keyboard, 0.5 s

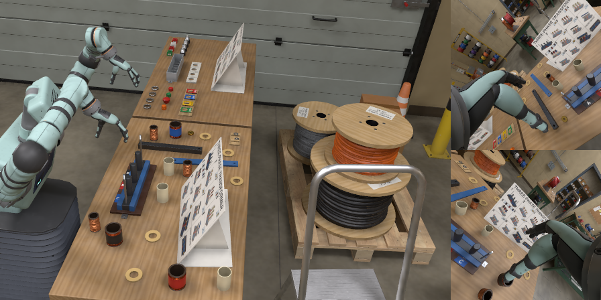R -338 910 1337, 0 100 0, 100 0 -7, 81, tips 13 -10 103, 18 89 104, 3 90 105. L -351 874 1665, 0 100 0, -100 0 7, 81, tips 13 10 103, 18 -89 104, 3 -90 105. Base. Camera 2085, 3 58 82, 100 -6 0

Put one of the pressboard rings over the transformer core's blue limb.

R> d16 f45 s45 x10 thumb 0 10 1 index 0 -9 1 middle 0 -9 0 L> d47 f43 s12 e4 x10 thumb 0 -10 1 index 0 9 1 middle 0 9 0
